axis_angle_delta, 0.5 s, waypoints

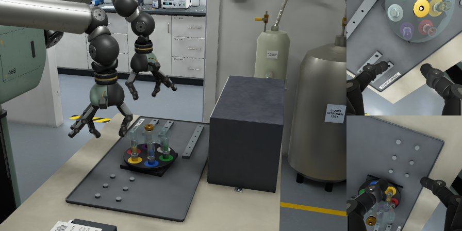R 557 -193 206, 0 0 -100, -91 -41 0, 49, tips 0 -34 144, 23 100 132, 0 32 146, -23 100 131. L 549 92 223, 0 1 -100, -70 -72 -1, 49, tips 0 34 145, 23 -102 130, 0 -32 146, -23 -101 131. Base. Camera 1036 -1081 670, -29 88 -38, 95 31 0

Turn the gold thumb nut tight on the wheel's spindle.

right position: 0.0 0.0 0.0; rotation: -0.99 0.15 -0.04 0.1; gripper: 4.9; thumb: 0.0 0.0 0.0; index: 0.0 0.3 -0.3; middle: 0.0 0.0 0.0; ring: 0.0 0.3 -0.3
left position: -1.2 2.0 1.2; rotation: 0.10 0.47 0.88 0.5; gripper: 4.9; thumb: 0.0 0.0 0.0; index: 0.0 0.0 0.0; middle: 0.0 0.0 0.0; ring: 0.0 -0.3 -0.3
base: 0.0 0.0 0.0
